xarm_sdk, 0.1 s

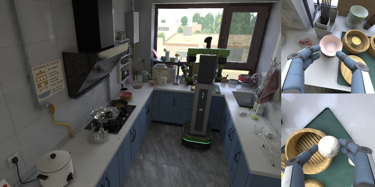R 655 -251 339, 19 -15 -97, -60 -80 0, 51, tips 0 -33 145, 12 34 147, -12 37 146. L 497 268 466, 69 5 -72, 7 -100 0, 40, tips 0 29 146, 12 -28 147, -12 -28 147. Base. Camera -2898 259 1437, 90 23 -38, 25 -97 0
right.set_servo_cartesian([654.8, -250.8, 338.9, 179.7, -13.7, -36.6])
right.set_gripper_position(346)
right.move_thumb(0.0, -32.7, 145.0)
right.move_index(11.5, 34.1, 146.6)
right.move_middle(-11.5, 37.2, 146.4)
left.set_servo_cartesian([497.1, 268.4, 465.6, 180.0, -43.9, 3.8])
left.set_gripper_position(268)
left.move_thumb(0.0, 29.0, 145.5)
left.move_index(11.5, -27.7, 146.6)
left.move_middle(-11.5, -27.9, 146.7)
base.move(0.0, 0.0, 0.0)

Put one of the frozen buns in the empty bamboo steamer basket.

right.set_servo_cartesian([668.1, -231.5, 340.1, 179.8, -14.4, -48.6])
right.set_gripper_position(248)
right.move_thumb(0.0, -23.0, 143.2)
right.move_index(11.5, 23.5, 144.7)
right.move_middle(-11.5, 31.7, 145.3)
left.set_servo_cartesian([497.2, 268.1, 465.5, 180.0, -44.0, 3.7])
left.set_gripper_position(270)
left.move_thumb(0.0, 28.7, 145.3)
left.move_index(11.5, -27.4, 146.3)
left.move_middle(-11.5, -27.6, 146.4)
base.move(-0.1, 0.0, 0.0)
